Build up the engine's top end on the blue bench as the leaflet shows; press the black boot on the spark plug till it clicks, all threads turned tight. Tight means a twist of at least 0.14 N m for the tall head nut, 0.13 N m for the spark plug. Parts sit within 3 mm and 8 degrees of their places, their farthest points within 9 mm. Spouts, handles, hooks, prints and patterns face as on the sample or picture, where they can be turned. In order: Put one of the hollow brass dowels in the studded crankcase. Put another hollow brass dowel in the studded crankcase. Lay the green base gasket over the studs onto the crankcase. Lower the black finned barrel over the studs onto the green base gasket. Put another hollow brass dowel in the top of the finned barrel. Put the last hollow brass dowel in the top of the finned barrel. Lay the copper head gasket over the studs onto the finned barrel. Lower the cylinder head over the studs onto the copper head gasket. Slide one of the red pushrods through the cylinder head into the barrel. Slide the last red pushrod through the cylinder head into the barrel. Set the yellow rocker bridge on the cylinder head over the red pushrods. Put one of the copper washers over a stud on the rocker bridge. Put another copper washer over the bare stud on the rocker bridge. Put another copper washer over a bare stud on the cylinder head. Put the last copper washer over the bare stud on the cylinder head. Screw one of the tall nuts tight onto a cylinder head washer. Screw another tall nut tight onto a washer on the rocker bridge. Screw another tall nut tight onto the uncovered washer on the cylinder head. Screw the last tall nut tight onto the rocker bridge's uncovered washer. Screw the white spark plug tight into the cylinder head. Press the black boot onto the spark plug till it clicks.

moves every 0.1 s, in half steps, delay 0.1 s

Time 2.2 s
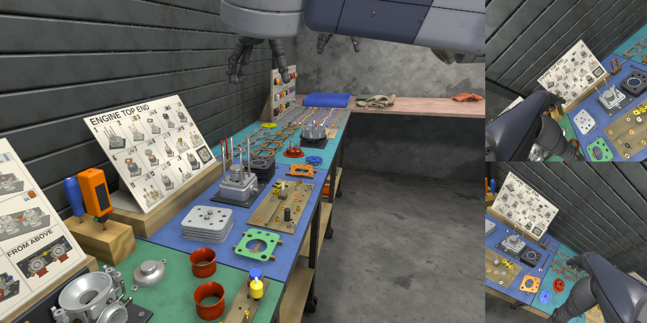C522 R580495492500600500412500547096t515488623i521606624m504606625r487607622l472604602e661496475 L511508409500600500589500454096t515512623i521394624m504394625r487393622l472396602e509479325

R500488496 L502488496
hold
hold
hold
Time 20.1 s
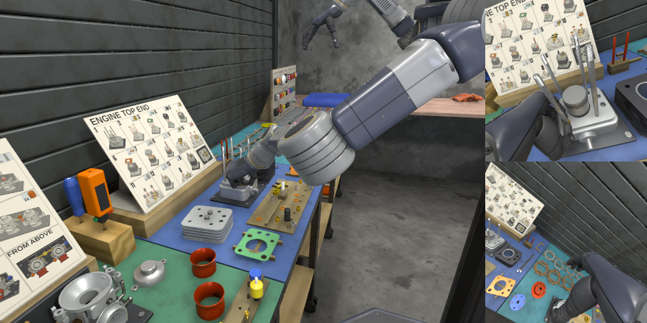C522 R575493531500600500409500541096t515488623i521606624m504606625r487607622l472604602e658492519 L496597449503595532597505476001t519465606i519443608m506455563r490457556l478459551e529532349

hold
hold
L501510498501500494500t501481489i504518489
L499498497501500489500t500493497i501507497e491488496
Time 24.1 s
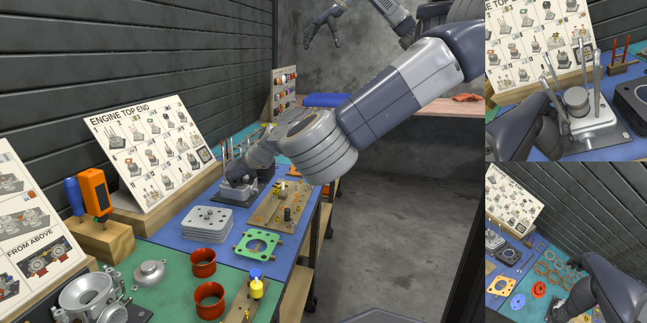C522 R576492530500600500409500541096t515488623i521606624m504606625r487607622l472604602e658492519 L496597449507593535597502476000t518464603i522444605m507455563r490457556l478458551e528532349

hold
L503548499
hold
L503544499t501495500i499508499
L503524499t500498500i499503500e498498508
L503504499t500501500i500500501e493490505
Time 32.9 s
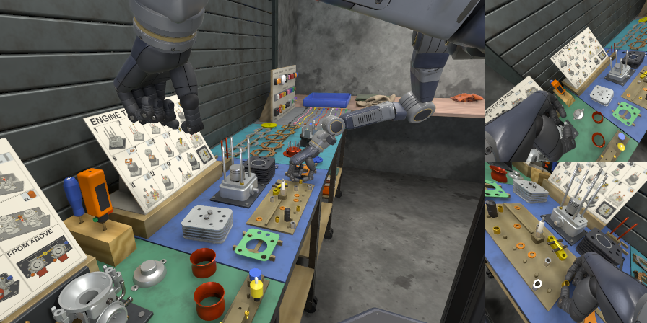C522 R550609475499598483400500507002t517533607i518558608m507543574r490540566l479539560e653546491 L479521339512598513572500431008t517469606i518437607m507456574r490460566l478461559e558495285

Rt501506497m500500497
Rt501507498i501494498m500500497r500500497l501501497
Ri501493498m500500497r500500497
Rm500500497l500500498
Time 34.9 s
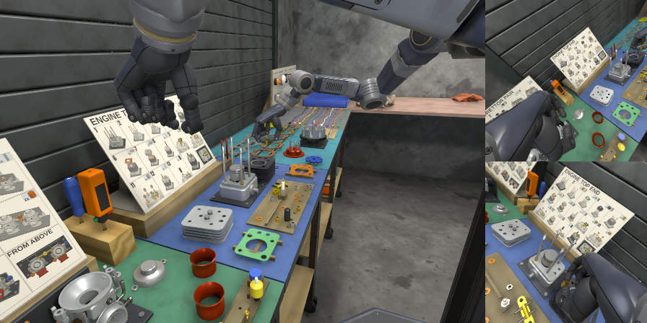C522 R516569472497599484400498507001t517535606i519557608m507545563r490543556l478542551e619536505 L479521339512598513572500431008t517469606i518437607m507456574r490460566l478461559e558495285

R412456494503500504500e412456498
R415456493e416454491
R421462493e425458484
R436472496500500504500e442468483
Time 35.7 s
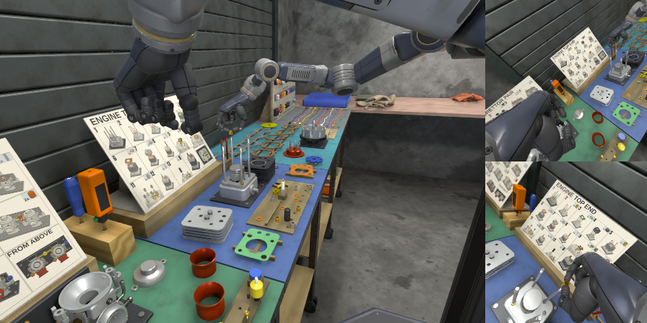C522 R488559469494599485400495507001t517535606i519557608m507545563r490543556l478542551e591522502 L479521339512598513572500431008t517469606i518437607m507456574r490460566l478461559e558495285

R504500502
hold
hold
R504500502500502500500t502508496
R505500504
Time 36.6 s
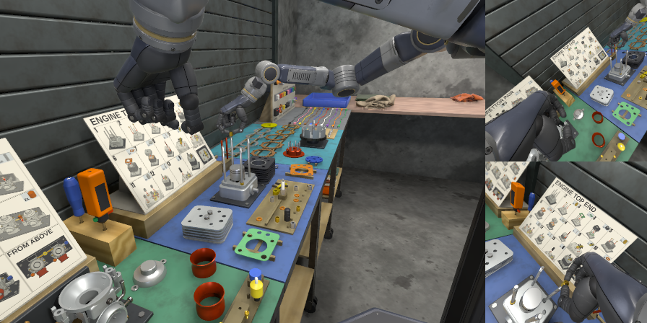C522 R488561470494599485400495508001t518535606i519557608m507545563r490543556l478542551e592524501 L479521339512598513572500431008t517469606i518437607m507456574r490460566l478461559e558495285

R502510501
R504510500
R504510502
R502510501
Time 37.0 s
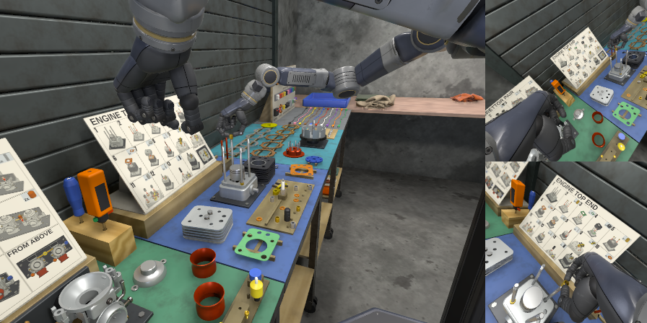C522 R488563470494599485400495508001t518535606i519557608m507545563r490543556l478542551e592525501 L479521339512598513572500431008t517469606i518437607m507456574r490460566l478461559e558495285

hold
Rt502507497
hold
hold
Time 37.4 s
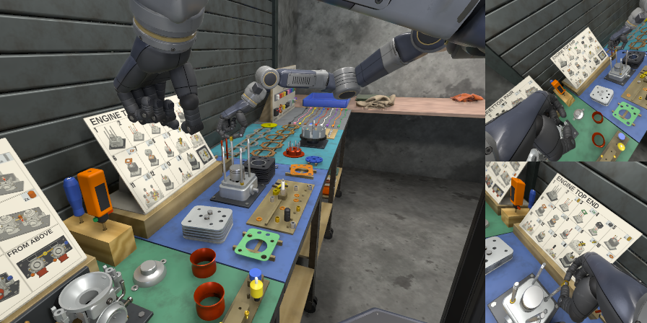C522 R488565470494599485400495508001t518535606i519557608m507545563r490543556l478542551e592525501 L479521339512598513572500431008t517469606i518437607m507456574r490460566l478461559e558495285

R504502500494500499500
R504506500487500500500
R504512502484498501500
R504512502481498502500
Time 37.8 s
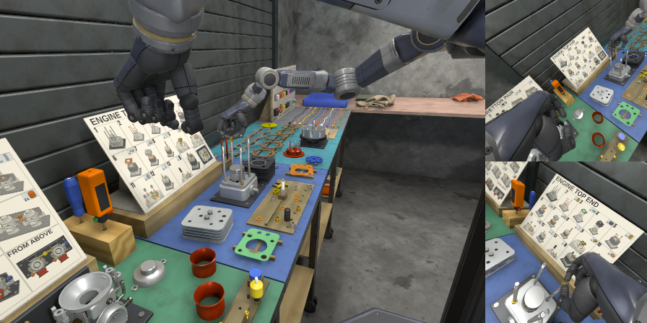C522 R488565470494598481400496508001t519535606i519557608m507545563r490543556l478542551e593526500 L479521339512598513572500431008t517469606i518437607m507456574r490460566l478461559e558495285

R504512502484500501500
R502508501488500501500
hold
hold
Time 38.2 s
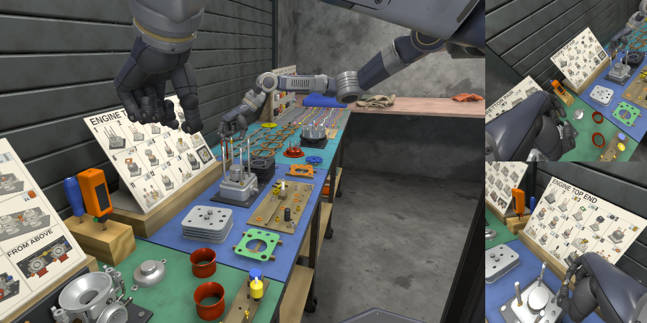C522 R488568470494595469400496507001t519534606i519557608m507545563r490543556l478542551e594529499 L479521339512598513572500431008t517469606i518437607m507456574r490460566l478461559e558495285

hold
R503504499t501514493i502487492m500500501r500500501
R503508499t502521487i504481486
R504512500t502524485i504479484
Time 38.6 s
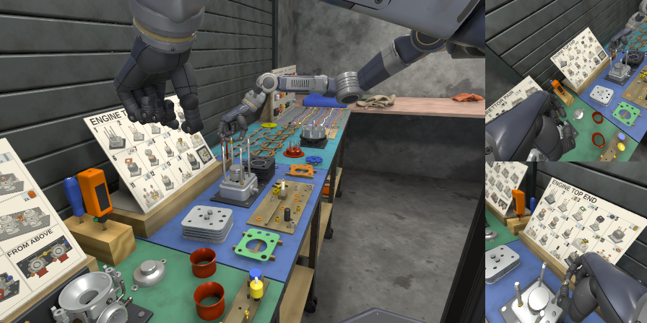C522 R488568470493595469400495507001t519534606i519557608m507545563r490543556l478542551e595529499 L479521339512598513572500431008t517469606i518437607m507456574r490460566l478461559e558495285

R504512500i505478484
R503512499m500501499r500500499
R503510499i505478483
R503510499t503524484
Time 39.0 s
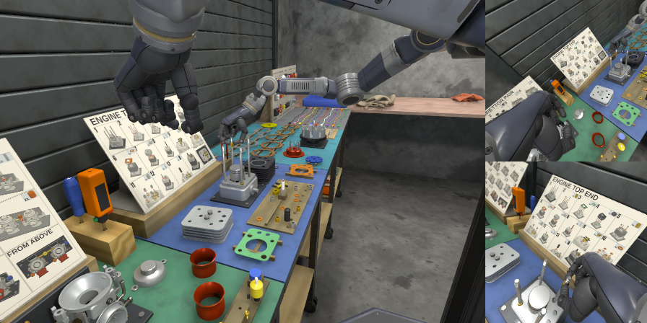C522 R488571470494595469400496507001t518535607i519557608m507545564r490543557l478542551e595530499 L479521339512598513572500431008t517469606i518437607m507456574r490460566l478461559e558495285

R502510501
R502510501e497498501
R503510499e499498502
R503510499
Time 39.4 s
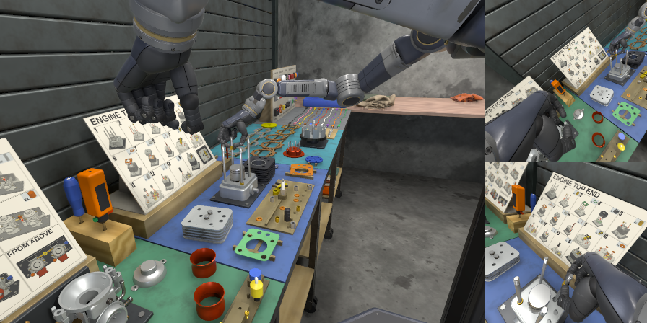C522 R488573470494595469400496507001t518535607i519557608m507545563r490543556l478542551e595531498 L479521339512598513572500431008t517469606i518437607m507456574r490460566l478461559e558495285

R502510501
R503510499
R503510499
R503512499
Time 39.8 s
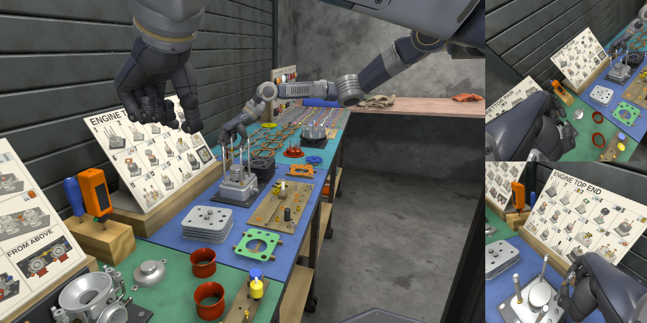C522 R488575470493595469400496508001t518535607i519557608m507545563r490543556l478542551e595532498 L479521339512598513572500431008t517469606i518437607m507456574r490460566l478461559e558495285

R503512499
R503518499
R503526499
R503536499
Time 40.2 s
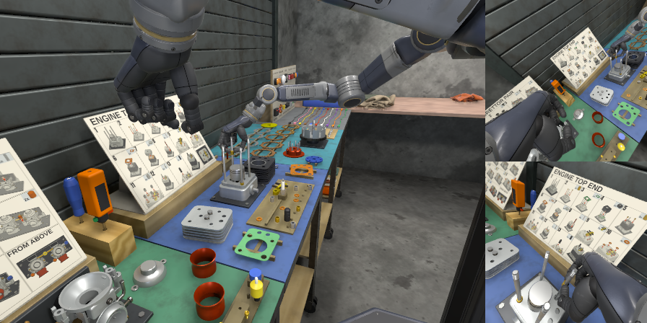C522 R488578470493595469400495507001t518535607i519557608m507545563r490543556l478542551e595533497 L479521339512598513572500431008t517469606i518437607m507456574r490460566l478461559e558495285

R503540499
R503540499
R503540499
R503540499
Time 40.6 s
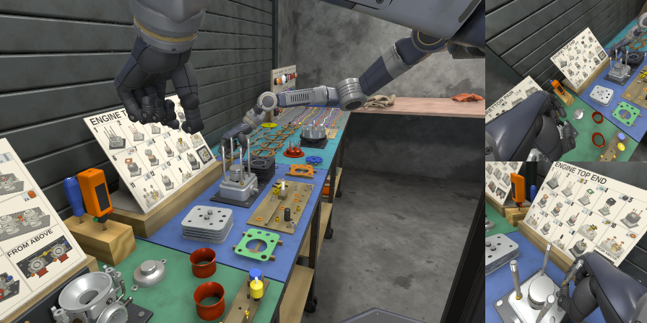C522 R488584470493595469400495507001t518535606i519557608m507545563r490543556l478542551e595535495 L479521339512598513572500431008t517469606i518437607m507456574r490460566l478461559e558495285

R503540499
R503534499
R504528500
R503522499
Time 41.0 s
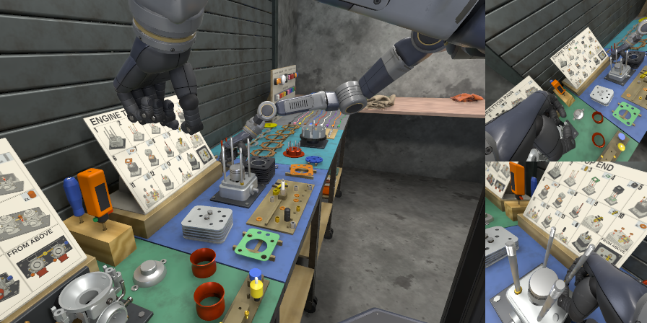C522 R488592470494595469400496507001t518535607i519557608m507545563r490543556l478542551e595537493 L479521339512598513572500431008t517469606i518437607m507456574r490460566l478461559e558495285

R503518499
R503520499e495498497
R503522499e495498496
R503522499
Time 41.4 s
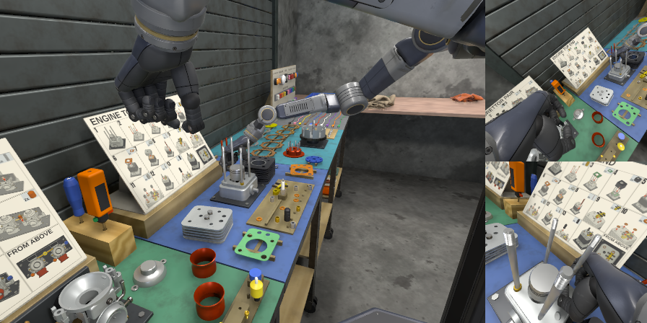C522 R488596470493595469400495508001t518535606i519557608m507545563r490543556l478542551e595537492 L480521339512598513572500431008t517469606i518437607m507456574r490460566l478461559e558495285

R503522499
R503522499
R503524499
hold
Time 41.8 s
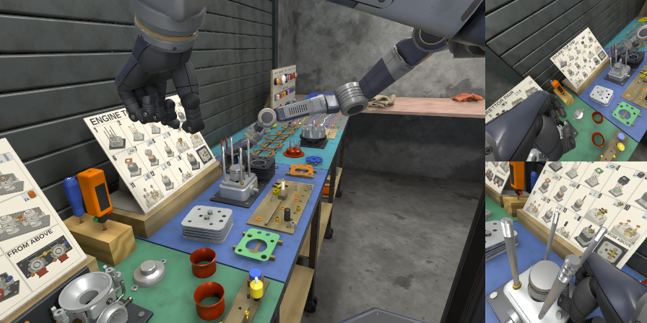C522 R488598470493595469400495508002t519535606i519557608m507545563r490543556l478542551e594538491 L480521339512598513572500431008t517469606i518437607m507456574r490460566l478461559e558495285

R503524499
hold
R504524500
R504522500499500497500t502519490i504482489
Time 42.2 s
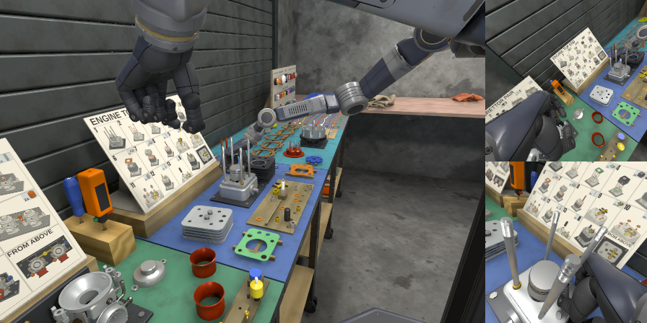C522 R488598470493595469400495507002t519535606i519557608m507545563r490543556l478542551e594538491 L480521339512598513572500431008t517469606i518437607m507456574r490460566l478461559e558495285

R503512499496500494500t500507497i501493497
R502500501495500491500t500499500i500501500
R503492499496500494500t500497500i500502500
R503486499t500496501i500504500
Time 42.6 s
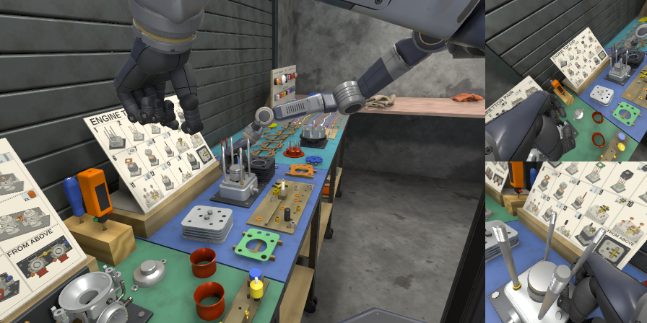C522 R488598470498594467400500507003t519534606i519557608m507545563r490543556l478542551e593537491 L479521339512598513572500431008t517469606i518437607m507456574r490460566l478461559e558495285

R504476500t500497500
R506474501
R504478502t500501500i500502500m500499505r500499502l500499501
R502482501t499502500m500498507r500498506l501498505
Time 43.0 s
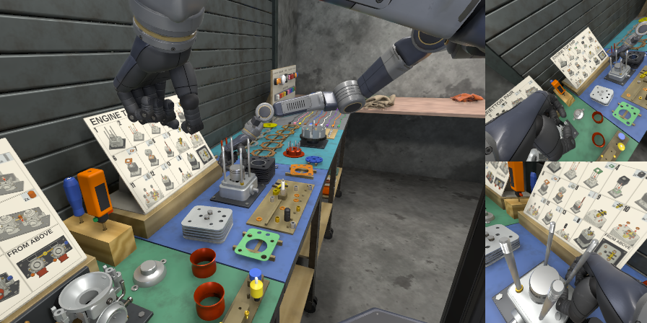C522 R489594469498594466400500507008t518530606i518561608m507545563r490543556l478542551e593536492 L479521339512598513572500431008t517469606i518437607m507456574r490460566l478461559e558495285

Ri499501500m500498507r500499505l500499504
Rm500499507r500499503l500499503
R504498500r500500502l500500502
R504498500m500500502r500500502
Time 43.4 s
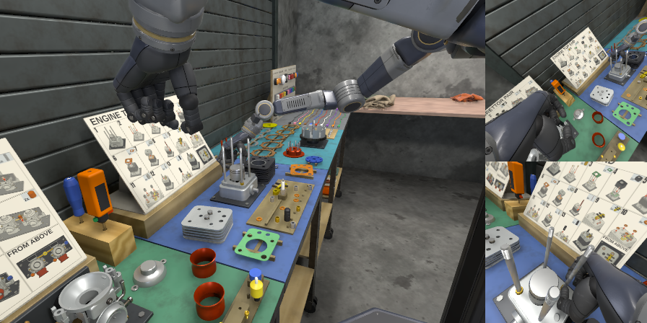C522 R488592469498594466400500507006t518532606i518562608m507543572r490541561l478540555e593535493 L479521339512598513572500431008t517469606i518437607m507456574r490460566l478461559e558495285

Rt500504500i501496500m499501502r500499505l501499504
Rt500505500i501495500 L504498502
Ri501495500
Ri500495500
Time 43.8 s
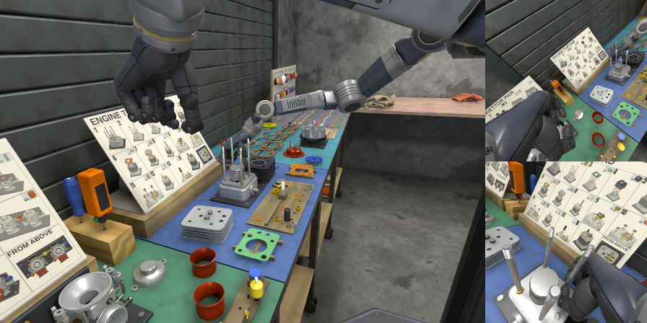C522 R489592469498594466400500507001t518536606i519558608m506544574r490540566l479539559e594536493 L479521339512598513572500431008t517469606i518437607m507456574r490460566l478461559e558495285

Rt500497500i500495500
Ri500499500
Rt501501498i501497497m500500499r500500499l500500499
Rt500505497i501495496m500500497r500500497l501500497
Rt501507497i501493496
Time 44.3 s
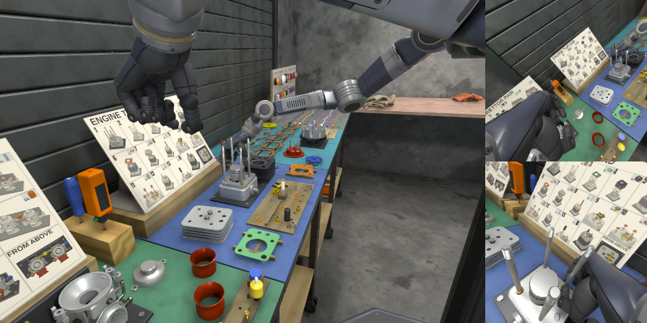C522 R488592469498594466400500507000t518535606i519556608m506544574r490540566l479539559e594535493 L479521339512598513572500431008t517469606i518437607m507456574r490460566l478461559e558495285

Rt500502499i500497498m500500497r500500497
Rt500503499i501495498m500500497r500500497l501500497
Rt500504499m500500497
R504500502t500505498i501494497m500500497r500500497
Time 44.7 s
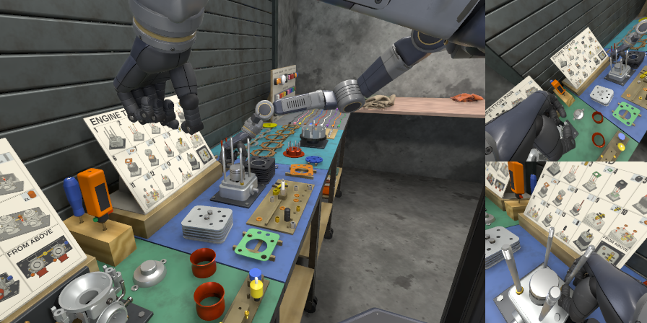C522 R488592469498594466400500507000t518536605i519555608m506544570r490540562l480539556e594536493 L479521339512598513572500431008t517469606i518437607m507456574r490460566l478461559e558495285

R504506502i501493496m500500497r500500497l500500498
R504514500t501506497i502492496m500500497l500500498
R504520500t501507497i502492496m500500497r500501497l500501498
R504524500m500500497
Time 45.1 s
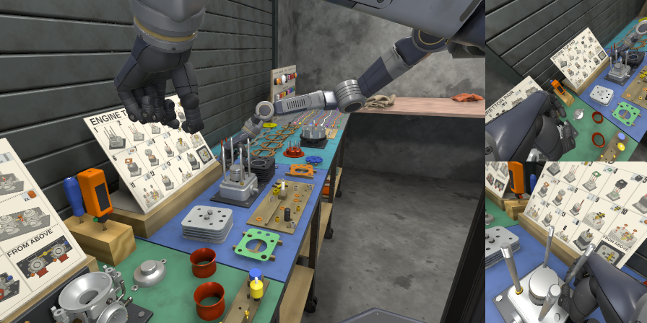C522 R488593470497594466400499508000t518536605i520555607m506544566r491540559l479539553e593536492 L479521339512598513572500431008t517469606i518437607m507456574r490460566l478461559e558495285

R504526500r499501498l500501499
R504526500m500501498r499501499l500501499
R505526498
R505528498
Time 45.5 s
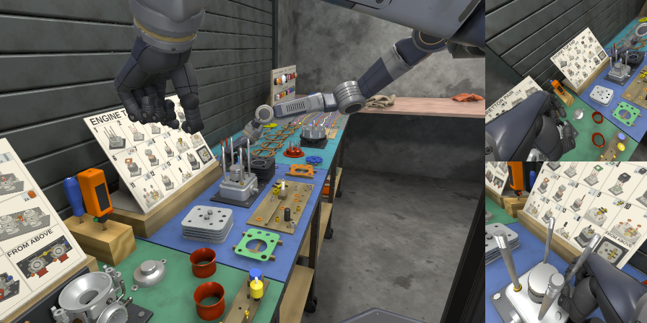C522 R488596470497594466400499508000t518536604i521555607m506545563r490541557l479540552e593537491 L479521339512598513572500431008t517469606i518437607m507456574r490460566l478461559e558495285

R505536498i500492496r500502499l500501499e493500492
R505540498e493502492
R505546498
R504550500
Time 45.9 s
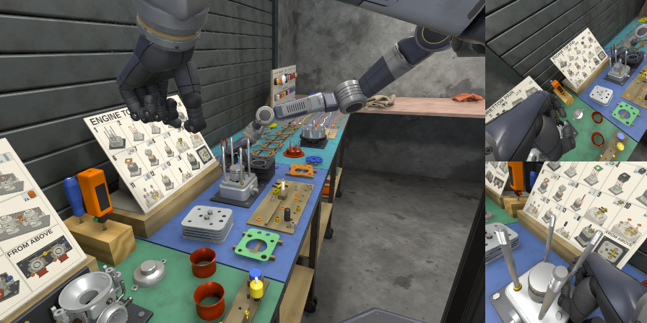C522 R488597470496594466400498508000t518536603i520555606m506545563r490543556l478541551e592536491 L480521338512598513572501431008t517469606i518437607m507456574r490460566l478461559e558495285

R504550500
R504550500
hold
hold
R504526500t500504500i500495499
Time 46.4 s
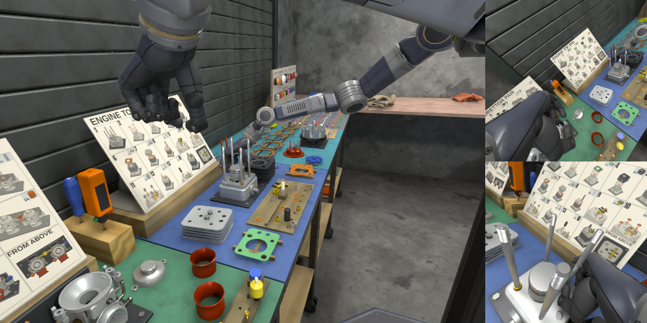C522 R488597470495594466400497508000t518536602i520556605m506545563r490543556l478541551e592536490 L481520338512598513572501431008t517469606i518437607m507456574r490460566l478461559e558495285

R504504500t500500501i500499500
R503500499t500498500i500501500
Rt500496501i500503500
Ri500503500
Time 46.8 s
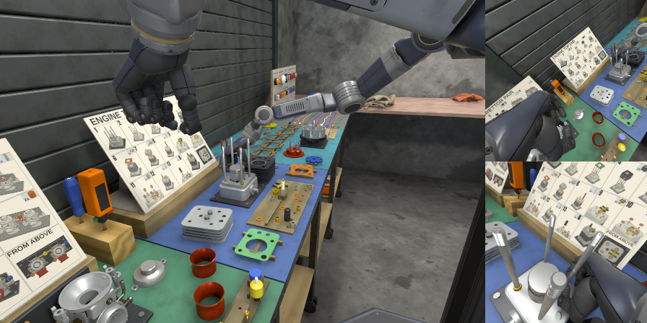C522 R488597470498594466400500507001t519535603i520556605m506545563r490543556l478541551e593536491 L479521339512598513572500431008t517469606i518437607m507456574r490460566l478461559e558495285

Rt500498500
hold
Rt500501499i500501500
R503496499
R504478500
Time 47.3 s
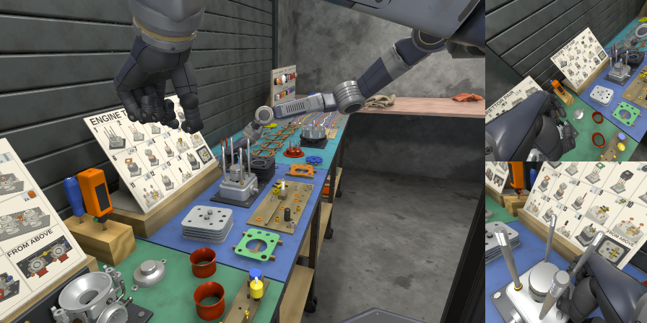C522 R488597469498594466400500507004t518533603i520558605m506545563r490543556l478541551e593536491 L479521339512598513572500431008t517469606i518437607m507456574r490460566l478461559e558495285

R504456502t499499501i499503501m500499504r500500503l500500502
R502440501t499498502i498503502m500500506r500499504l500499503
R503430499t499498503i498503502m500500506r500497505l501498506e498476523
R504426502m500500506r500498506l500499504
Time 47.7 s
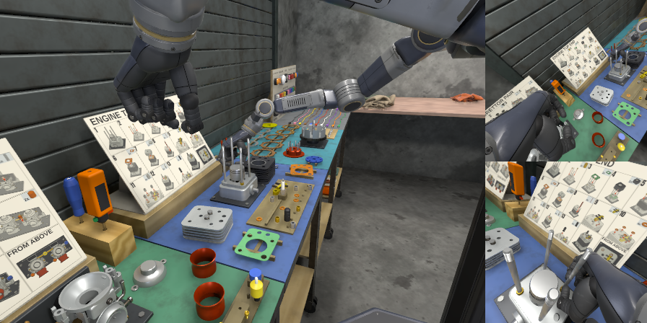C522 R489589469497594466400500507005t518533604i519561606m506544566r490542558l478541552e594535494 L479521339512598513572500431008t517469606i518437607m507456574r490460566l478461559e558495285

R504426502i499501501m500499505r500500504
R502426501t500499501m500500502r500501503l500500502
R503428499m500500502r500500502
R503428499m500500502e490468517
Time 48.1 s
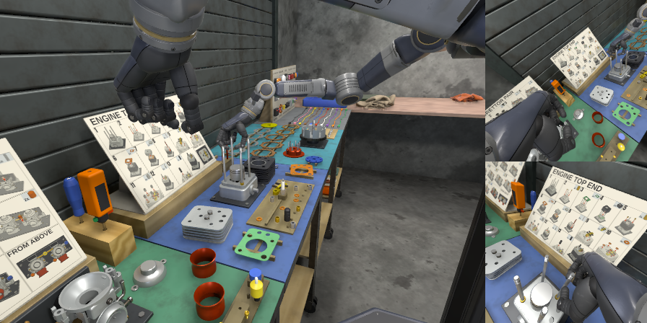C522 R489572469497594466400500508007t517531606i518563608m506544572r490541564l478540557e593529498 L479521339512598513572500431008t517469606i518437607m507456574r490460566l478461559e558495285

R502432501m500500502l500500502
R504446502r500500501
R504464502m500500501
R503482499l501499501
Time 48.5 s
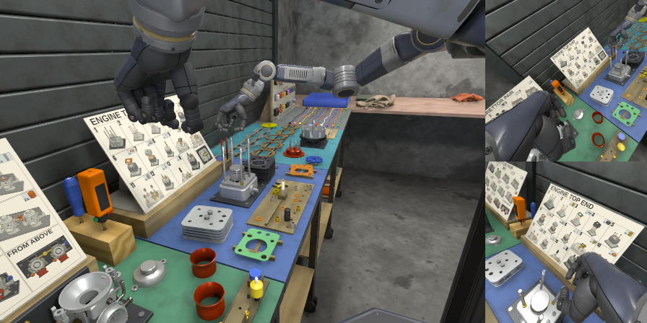C522 R489558469497594466400500508007t517531606i518563608m506544574r490540565l478540559e592524502 L479521339512598513572500431008t517469606i518437607m507456574r490460566l478461559e558495285

R503494499
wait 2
Rt500499501i499502502
Rt501493509i498510511
Rt501481517i497526517
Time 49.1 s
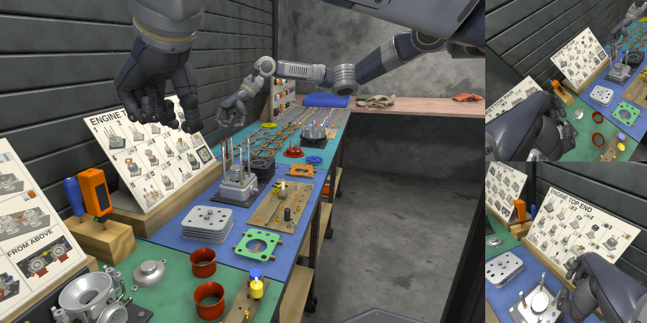C522 R489556469498594466400500507008t517531607i518563608m506543574r490541566l479539560e592523502 L479521339512598513572500431008t517469606i518437607m507456574r490460566l478461559e558495285

Rt499466516i497534513
Rt499467509i500528506
Rt498476501i501515500
Rt498488498i501508499
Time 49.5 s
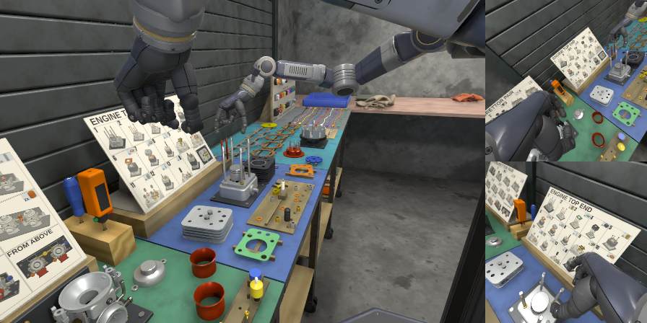C522 R489556469498594466400500507056t517500625i514598625m506544575r490541566l479539560e592523502 L479521339512598513572500431008t517469606i518437607m507456574r490460566l478461559e558495285

hold
hold
hold
hold
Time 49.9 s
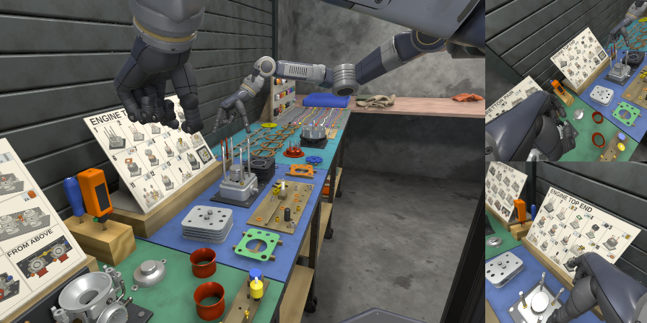C522 R489556469498594466400500507071t515488623i515604624m506544575r490541566l479539560e592523502 L479521339512598513572500431008t517469606i518437607m507456574r490460566l478461559e558495285

hold
R506488487497502501500
R511482468497506501500
R517498442496508500500
R522518417495508502500e502522486
